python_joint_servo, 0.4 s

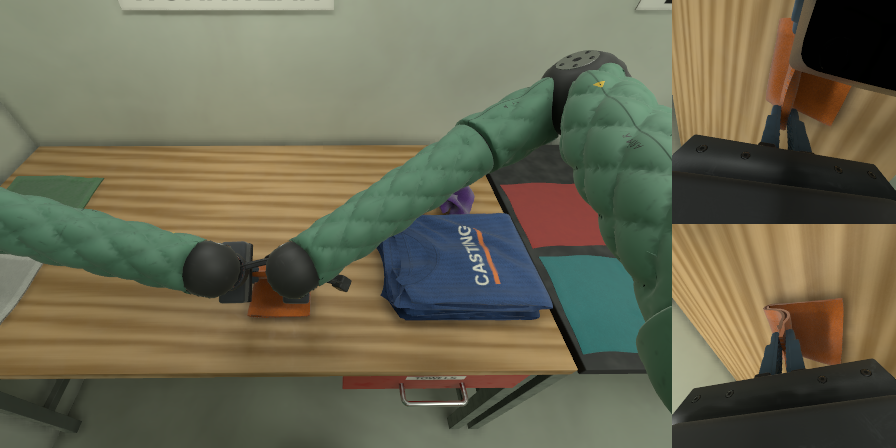R joints 89 16 -118 130 40 -82 35, 532 81 892, 51 7 -86, -86 1 -51, 7. L joints 88 54 -123 142 28 -72 15, 532 182 892, 51 -7 -86, -86 -2 -51, 11. Torso joints 742. Base. Head 0 48. Camera 142 3 1499, 66 0 -75, 0 -100 0
right.servo_j([1.553, 0.284, -2.065, 2.264, 0.699, -1.427, 0.607])
right.gripper.move(0.007)
left.servo_j([1.534, 0.935, -2.145, 2.475, 0.486, -1.250, 0.260])
left.gripper.move(0.011)
torso.move(0.742)
base.move(0.000, 0.000, 0.000)
head.move(-0.002, 0.839)

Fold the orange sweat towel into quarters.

right.servo_j([1.477, 0.191, -2.178, 2.293, 0.437, -1.631, 0.757])
left.servo_j([1.359, 0.923, -2.190, 2.511, 0.073, -1.403, 0.375])
left.gripper.move(0.005)
torso.move(0.741)
